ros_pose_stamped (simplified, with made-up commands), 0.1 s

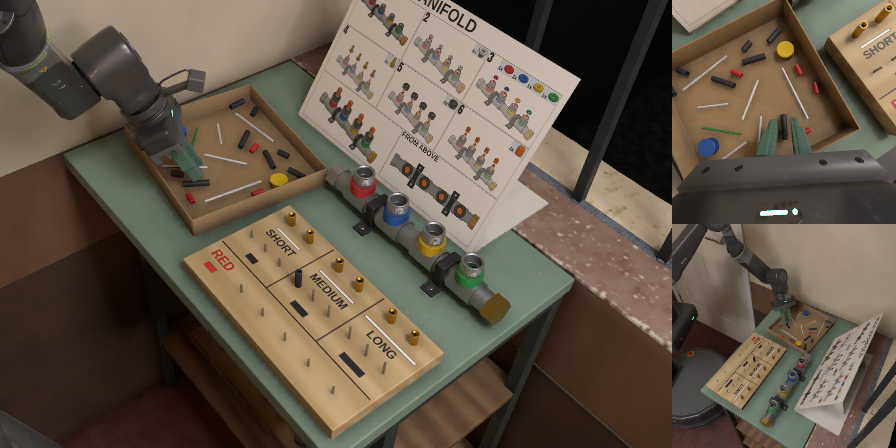R 643 132 45, 27 -35 -90, -78 -63 0, 19. Base. Camera -67 -443 855, 63 29 -72, 47 -88 7
pose: {position: {x: 0.6430, y: 0.1316, z: 0.0448}, orientation: {x: 0.878, y: -0.421, z: 0.204, w: 0.100}}
gripper: {position: 0.0188}
base: {forward: 0.0000, left: 0.0000, turn_left: 0.000}

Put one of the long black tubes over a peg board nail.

pose: {position: {x: 0.6440, y: 0.1323, z: 0.0278}, orientation: {x: 0.877, y: -0.425, z: 0.201, w: 0.098}}
base: {forward: 0.0000, left: -0.0001, turn_left: 0.000}
